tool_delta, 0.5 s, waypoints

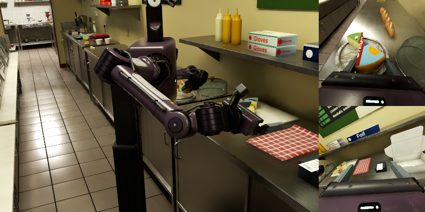R 276 334 853, 80 18 57, 52 27 -81, 110. L 169 606 2095, -35 55 76, 91 0 42, 75. Base. Camera 688, -2 33 94, 100 5 0

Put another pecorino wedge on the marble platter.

R500500501 L472500526500500500492 B500500500
